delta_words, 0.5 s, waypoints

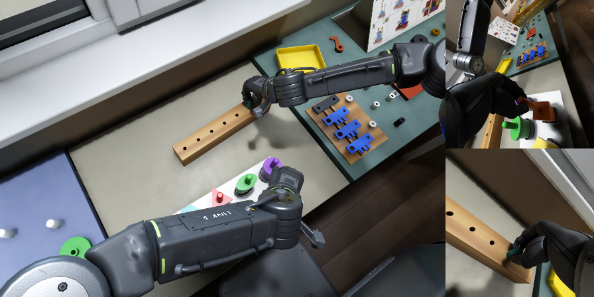R 113 686 422, 0 100 -1, -54 1 84, 9, tips 13 27 104, 20 48 105, 5 48 105, -8 34 52, -18 34 46. L 166 596 138, 3 100 0, -46 2 -89, 8, tips 12 -28 105, 20 -51 106, 6 -48 105, -9 -35 50, -18 -34 45. Base. Camera 1535, 4 93 37, 100 -5 0

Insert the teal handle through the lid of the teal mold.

R right 0 close 9t501508497i499496499m500496499r500500499l500500498 L down 42 close 8t501492498i499505498m500502499r500500500l500500500
